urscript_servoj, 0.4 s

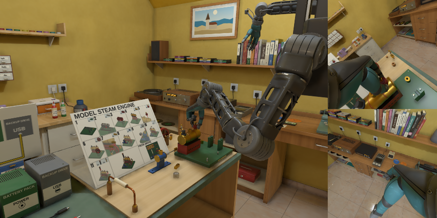R joints 2 135 11 104 -66 78 -61, 492 -417 559, 36 33 -87, 4 -94 -34, 96, tips 15 -12 123, 21 106 124, 4 106 125, -13 107 122. L joints 9 26 -26 120 14 -82 26, 486 156 145, -1 0 -100, -99 17 1, 10, tips 17 -30 124, 15 -64 125, 7 -44 70, -11 -42 62. Torso joints 595. Base. Camera -122 1103 503, 64 -73 -24, -75 -66 1
servoj([0.0274, 2.3616, 0.1994, 1.8238, -1.1535, 1.3528, -1.0613]) # right
rq_move(0) # right
set_thumb([0.015, -0.012, 0.123]) # right
set_index([0.021, 0.106, 0.124]) # right
set_middle([0.004, 0.106, 0.125]) # right
set_ring([-0.013, 0.107, 0.122]) # right
servoj([0.1652, 0.4533, -0.4499, 2.1022, 0.2398, -1.4250, 0.4490]) # left
rq_move(230) # left
set_thumb([0.017, -0.030, 0.124]) # left
set_index([0.015, -0.064, 0.125]) # left
set_middle([0.007, -0.044, 0.070]) # left
set_ring([-0.011, -0.042, 0.062]) # left
set_torso([0.595])
set_base([0.000, 0.000, 0.0000])

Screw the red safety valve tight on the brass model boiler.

rq_move(255) # left
set_thumb([0.012, -0.045, 0.121]) # left
set_index([0.020, -0.049, 0.120]) # left
set_ring([-0.011, -0.042, 0.061]) # left
